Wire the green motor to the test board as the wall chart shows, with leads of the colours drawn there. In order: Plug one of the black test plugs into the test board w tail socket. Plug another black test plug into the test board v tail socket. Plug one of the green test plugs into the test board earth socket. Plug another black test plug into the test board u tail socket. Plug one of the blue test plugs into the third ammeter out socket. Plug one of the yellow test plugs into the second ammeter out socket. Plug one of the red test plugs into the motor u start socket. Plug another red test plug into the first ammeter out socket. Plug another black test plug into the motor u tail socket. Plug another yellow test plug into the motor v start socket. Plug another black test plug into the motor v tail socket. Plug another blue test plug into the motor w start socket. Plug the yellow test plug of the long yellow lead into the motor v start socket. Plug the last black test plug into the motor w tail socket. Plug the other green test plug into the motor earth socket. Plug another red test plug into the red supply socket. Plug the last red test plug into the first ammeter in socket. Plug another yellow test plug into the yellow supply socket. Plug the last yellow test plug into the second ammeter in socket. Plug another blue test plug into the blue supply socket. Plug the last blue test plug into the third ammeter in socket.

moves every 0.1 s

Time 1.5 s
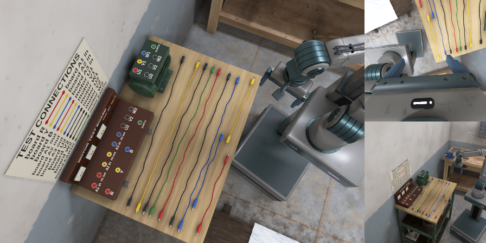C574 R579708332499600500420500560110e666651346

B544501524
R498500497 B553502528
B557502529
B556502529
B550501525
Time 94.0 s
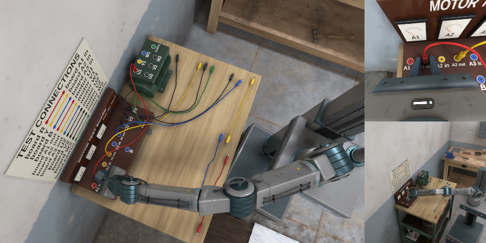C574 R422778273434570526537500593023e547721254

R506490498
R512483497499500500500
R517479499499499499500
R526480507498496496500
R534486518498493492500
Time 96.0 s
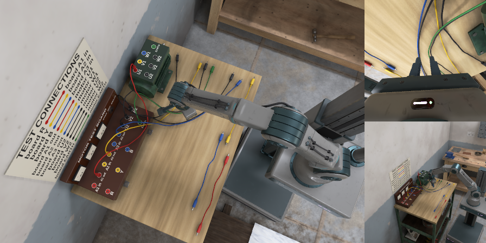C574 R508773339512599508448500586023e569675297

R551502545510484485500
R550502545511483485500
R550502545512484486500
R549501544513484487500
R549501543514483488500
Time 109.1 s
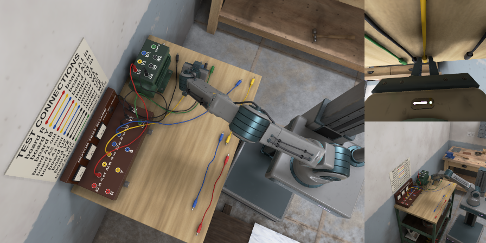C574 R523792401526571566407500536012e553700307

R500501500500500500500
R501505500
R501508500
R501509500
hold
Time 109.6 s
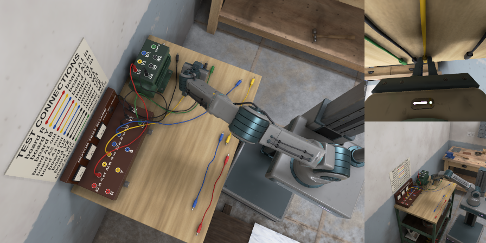C574 R523792401526570567407500536012e552700306

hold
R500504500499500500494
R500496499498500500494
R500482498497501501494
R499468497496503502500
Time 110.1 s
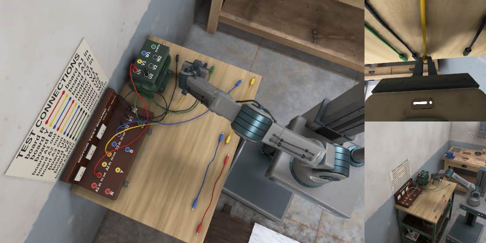C574 R523787401526572565407500537012e554697307

R497461494491507504500
R493460490486511507500
R488460487482514510500
R483462485480516512500
R478467486479516514494
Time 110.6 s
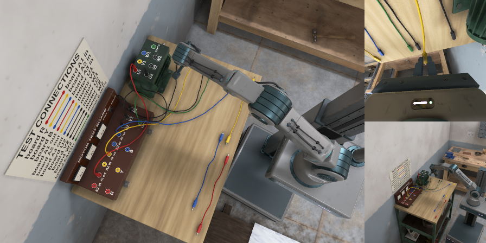C574 R517765394524591535418500557011e565687317

R475470487479517516494
R473472485481517518494
R473474483482517519500
R474475482483517519500
R474475483484517520500
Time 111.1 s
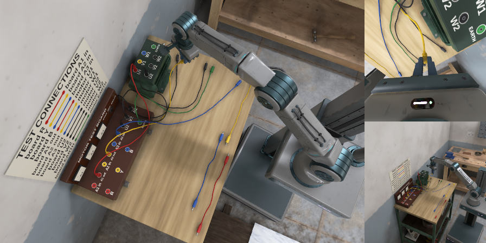C574 R503750386497600498440500580011e570688329

R470475485486517522500
R465475489487517523500
R457477495488517523500
R449480500490517524500
R443484504492517524500
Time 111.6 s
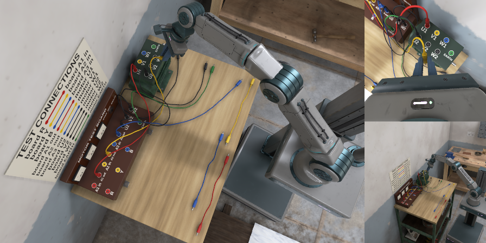C574 R481737382454587484467500595011e575687333

R441488506494516523500
R449498507496513519500
R459507507497509514500
R475513505499506509500
R488517502500503505500
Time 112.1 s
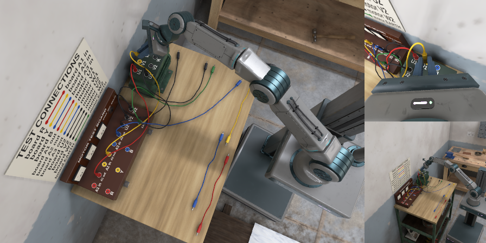C574 R460739385431571489485500599011e570696337

R496512500
R499507500
R500505500
hold
hold
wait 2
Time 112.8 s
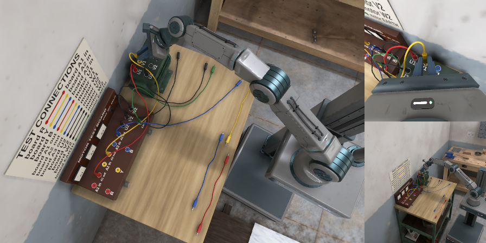C574 R460742385430570489485500599011e570697337

R501501500
R501504500
R501506501
R501508501
R501511500
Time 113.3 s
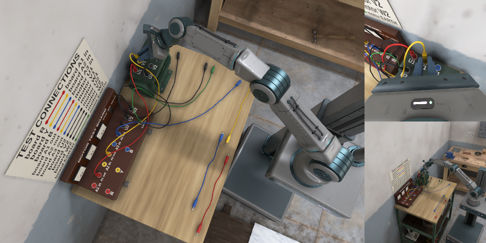C574 R460745385430570489485500599011e570697337

R501513500
R501513500
R501519500
R501522500
R504523500
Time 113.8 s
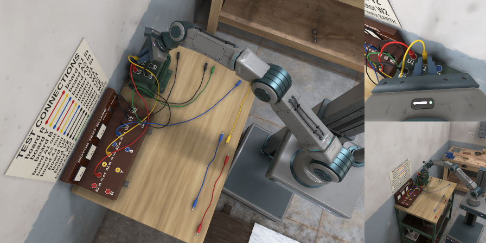C574 R459747385427568490485499599012e570697338

R505521500
R505517501
R502503501
R502498501
R501497501
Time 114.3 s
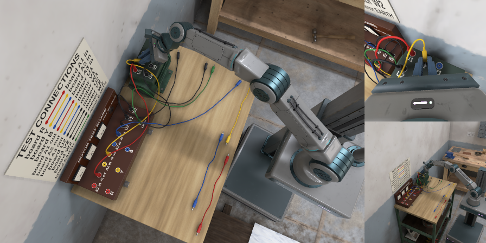C574 R460750385430570489485500599011e570697338

R499497499
hold
hold
R500499500500500500512
hold
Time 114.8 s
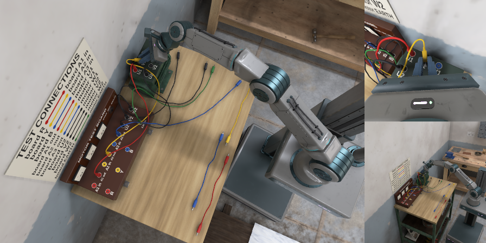C574 R460749385430571489485500599016e570697338

hold
hold
hold
hold
R503496500
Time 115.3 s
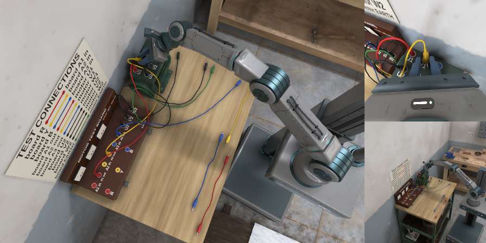C574 R460749385430571489485500599023e570697338

R506492500
R512484501
R517480501500499498500
R525480499500496494500
R533486497501493490500
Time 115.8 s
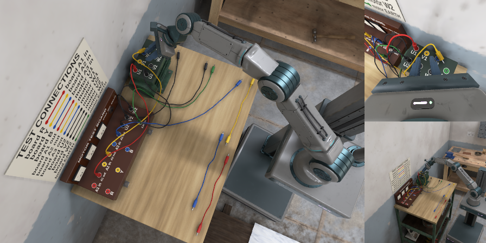C574 R470741385435574487481500598023e574690337

R541493495503488485500
R545500493505485481500
R545507494507483479500
R543511496508482478500
R540514500510482478500
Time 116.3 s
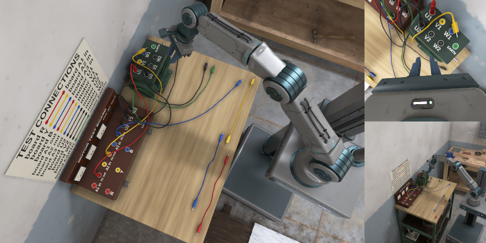C574 R491742383465592484457499590023e577685334

R535516504511481479500
R530518509513481479500
R525519513514482480500
R521519516515482482500
R519519518517482483500
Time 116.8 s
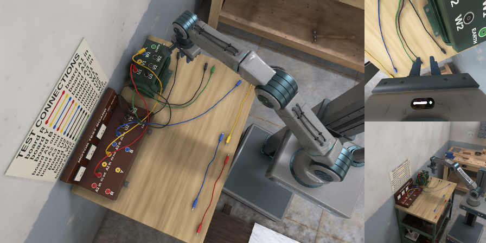C574 R507753390505600506427499568023e571688330

R519519517518482484500
R521519514519482485500
R525520511520482487500
R528522508521482488500
R529526507521482489500e494487462
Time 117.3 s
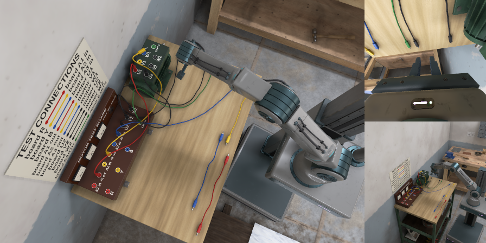C574 R520765397520587545408500540023e568682317

R528529505521482491500
R524530503518485494500
R518529502513489496500
R511525501508493498500
R505520500504497499500
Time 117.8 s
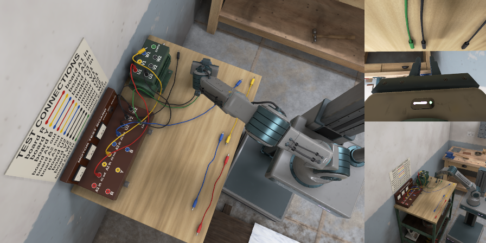C574 R530781398514571569402500520023e561684301

R502512500
R500505500
R500502500
hold
hold
hold
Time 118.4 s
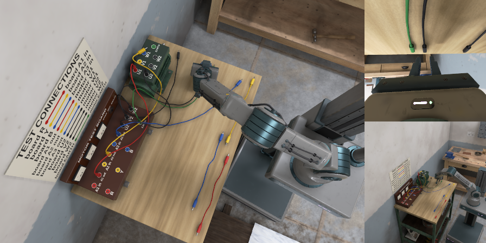C574 R530783398514571569402500520023e559687300

R501504503
R502510506500501500500
R501516506500502500500
R501519504
R501516502
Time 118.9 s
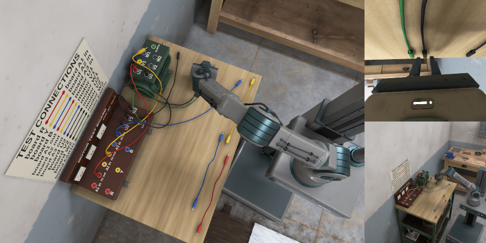C574 R530789400516571569402500522023e556692303

R500509501
R500504500
hold
hold
R500499500500500500487
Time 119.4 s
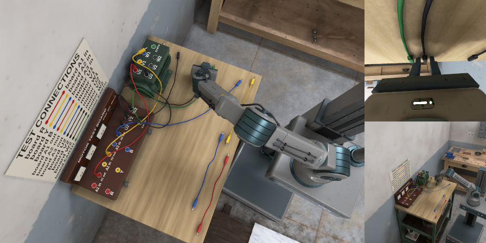C574 R530792401516571569402500522023e555694303

R500500500
hold
hold
R500501500
R500504500
R500508500
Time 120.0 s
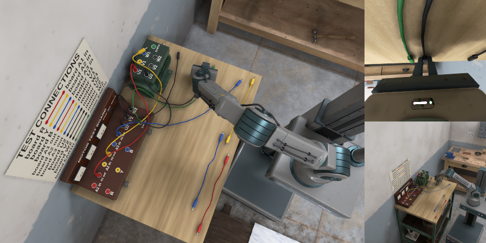C574 R530792401516571569403500522012e555694303

R500509500
hold
hold
R500503500499500500494
R500496500499500500494
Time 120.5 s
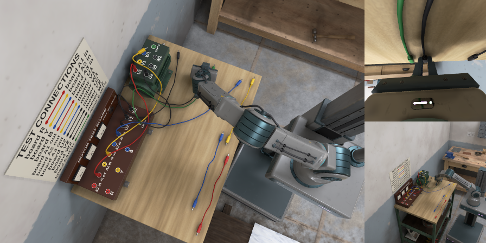C574 R530792401516570570403500522012e554694302

R498483499497501500494
R496469498495503501500
R489462497491507503500
R481460495486510504500
R474461493482513507500
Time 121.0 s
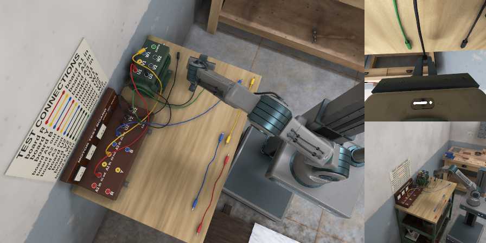C574 R525776399519579558405500531011e564684310

R471463491479515510500
R469467488477516511500
R469470487477516512500
R472473484478516514500
R476475481479516516500
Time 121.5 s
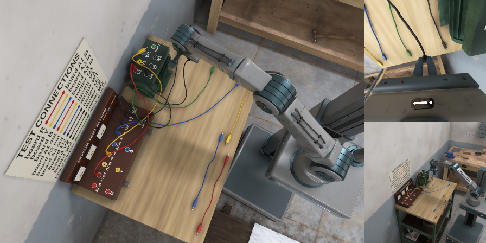C574 R510758392512598517418500557011e569687326

R479475478480516517500
R480475478481517518500
R477475480482517519500
R473475483484517520500
R467478488485517520500
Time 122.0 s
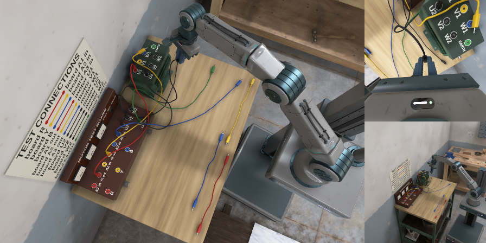C574 R498743382478596484439499579011e576685333

R462480492486516521500
R457484498488516522500
R455489501489516522500
R460498503492513519500
R470508505495510514500
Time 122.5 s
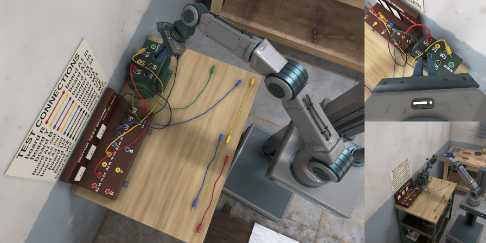C574 R477736380440576476463500593011e578687337

R482514503497506509500
R491516501499503504500
R497514501
R499508500
R500504500
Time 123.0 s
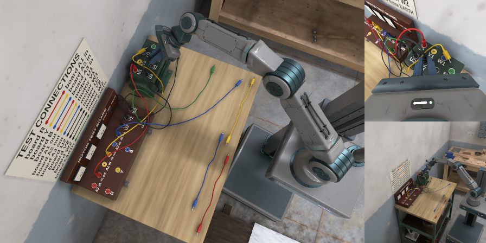C574 R471742381433571477468500595011e578689339

hold
hold
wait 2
R500501499
R500503499
R500505499
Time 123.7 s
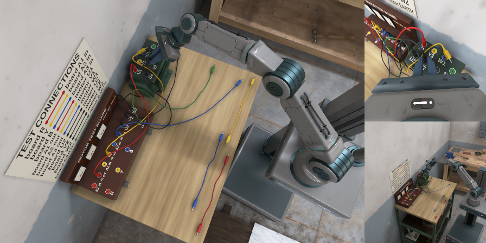C574 R471743380433571478468500595011e578689339

R500507499
R500510499
R500513499
R500514500
R500516500
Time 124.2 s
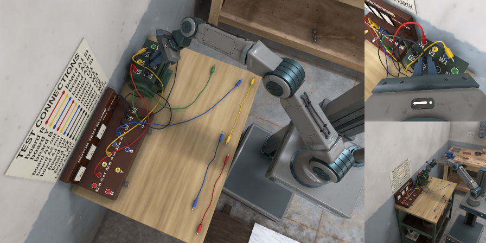C574 R471747380432570478468499595011e578690340

R501516500499500499500
R500518500
hold
hold
R500508499
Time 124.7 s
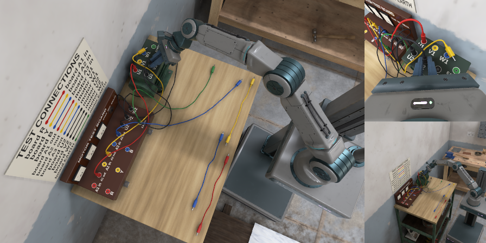C574 R471749380431569477469500595011e578690340

R500503499
R500502499
hold
R501501499
hold
R501501499500500499512
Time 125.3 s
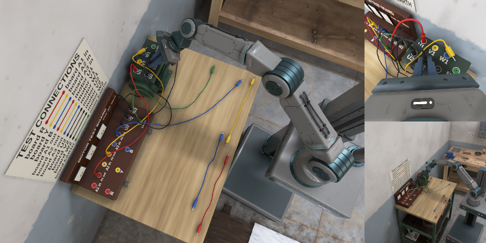C574 R471749380432570477468500595011e578690340

hold
hold
R500500500500500500500
hold
hold
R503496501
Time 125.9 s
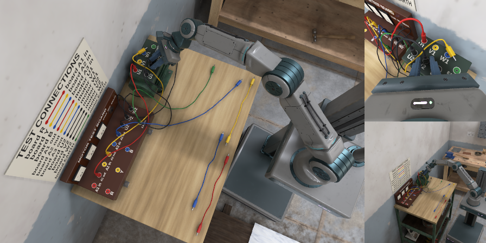C574 R471749380433570477468500595023e578690340

R506491502
R512483504500500499500
R519479504501499498500
R529481503503497493500
R538487502504495487500
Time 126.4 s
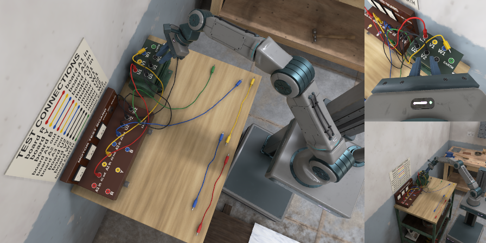C574 R482741382439576478466500594023e582684338

R546496499507493481500
R552505497509492476500
R556512496511491473500
R557517496512490473500
R558520496513490473500
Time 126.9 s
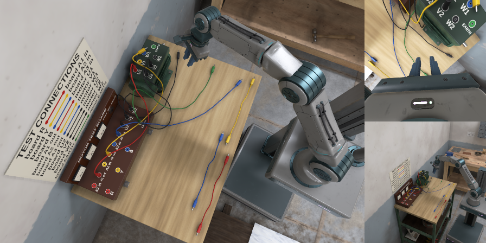C574 R511746381480597489451500587023e584675329

R558522496515490473500
R557523496516490474500
R556523496516490475500
R557524496517491475500
R556526496518491476500
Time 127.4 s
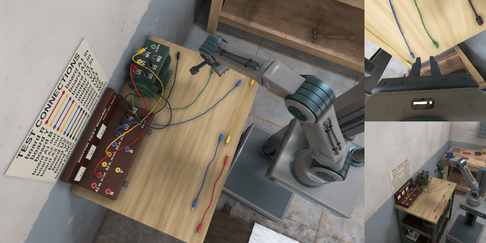C574 R541759380524595520437499578023e584667314

R554529496519490477500
R552532496518490478500
R544534496516492482500
R534535497513494486500
R522530498509496491500
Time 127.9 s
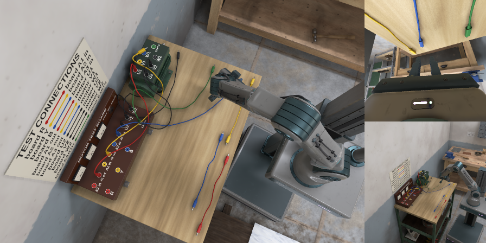C574 R564777379546573550426500568023e575670302

R511523498505498496500
R504514499
R501508500500500499500
R500503500
hold
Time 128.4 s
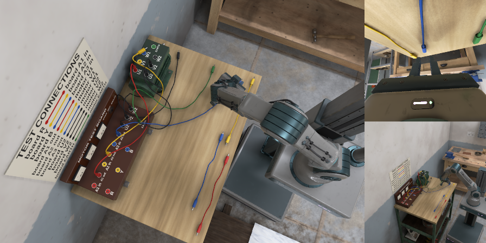C574 R566783379548571552426500567023e569675300

hold
R503505502
R505510505500499500500
R505516505
R503518503
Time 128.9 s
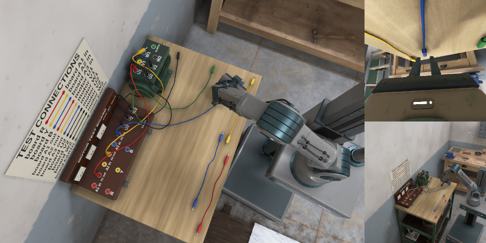C574 R568788380547571553425500566023e567677301

R502515501
R500510501
hold
R500501500
R500500499500500500487
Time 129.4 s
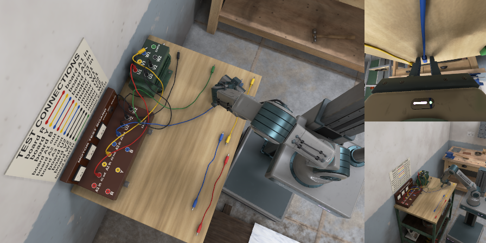C574 R568792380547571553425500567021e564681302

hold
R500500500
hold
R500501500
R500504500
R500508500
R500509500
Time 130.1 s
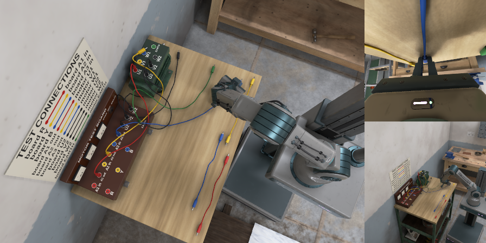C574 R568792380548570553425500567012e564681302

hold
hold
R500503500499500501494
R500496500499500501494
R497482501498501502494
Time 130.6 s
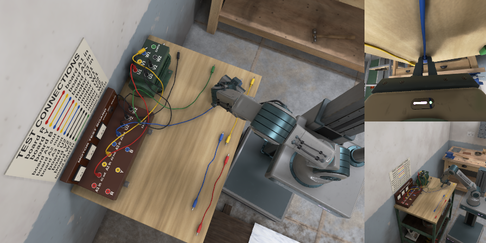C574 R567791380547570553425500567011e564681302

R492468501496502504500
R480463503493504507500
R468462505490507510500
R457463507488510513500
R450465508486511516500
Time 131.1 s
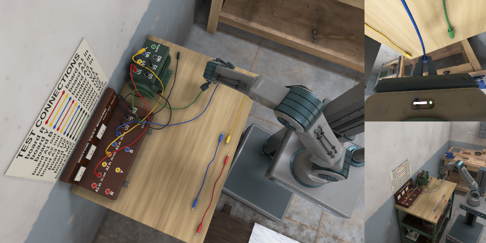C574 R552770383539585534434500575011e577670309

R445468509485512519500
R444471509485512521500
R442473509486512522500
R441474508487512522500
R440475508488513523500
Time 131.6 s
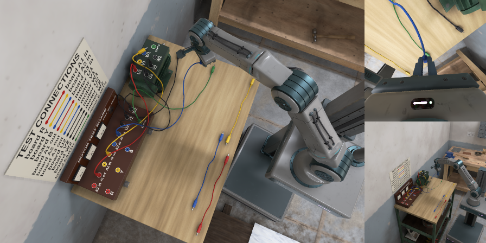C574 R521753387507600504453500588011e579676323

R441476508489513524500
R442475506490513525500
R443475504491513526500
R444477502493514526500
R445480503494514527500
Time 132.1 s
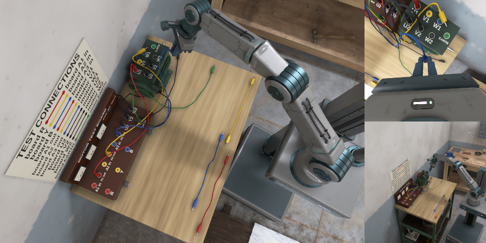C574 R491739388461592490476500597011e578684334

R443484506495513526500
R443490511496512523500
R449500513498510519500
R459508512499507514500
R474514508500504509500
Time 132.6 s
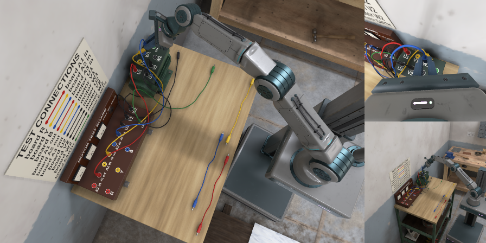C574 R466737394431572495492500600011e573695339

R486518505500502504500
R495515502
R499509500500501501500
R500505499
hold
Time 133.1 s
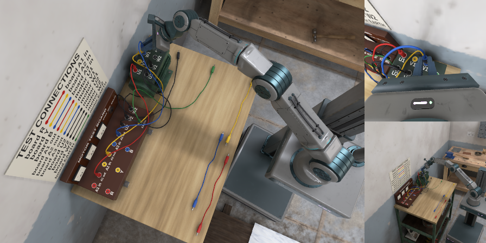C574 R463742395429570496494500600011e572698340

R500501500
hold
hold
R500502500
R500504500
R500506501
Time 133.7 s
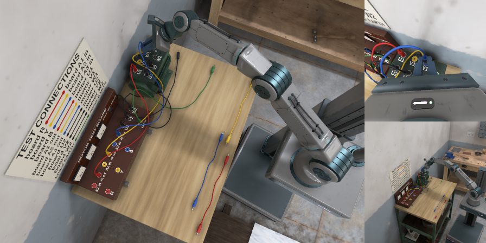C574 R463743395429570496494500600011e572698341

R501507501
R501510500
R501512500
R501515500
R500520501
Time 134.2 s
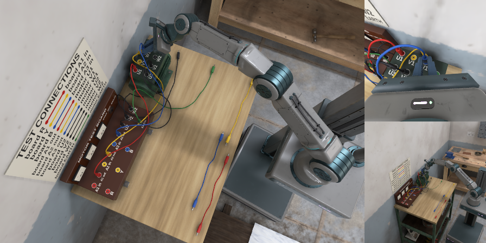C574 R463746395427569496494499600011e573698341

R500523501
R500526501
hold
R500513500
R500508500
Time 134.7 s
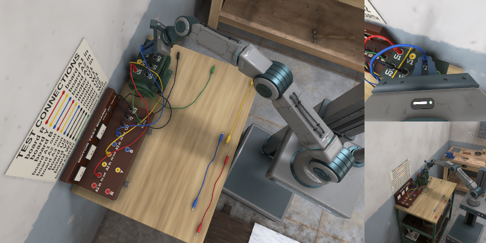C574 R463749395427568496494500600011e573699342

R500503500
R500502500
R501501500500500498500
hold
hold
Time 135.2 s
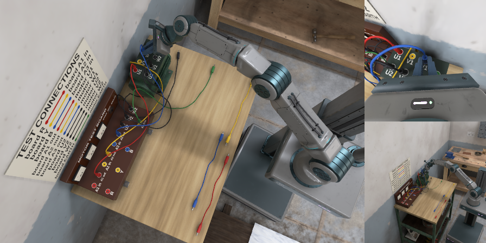C574 R463749395429570496494500600011e572699341

hold
R501501500500500499512
hold
hold
hold
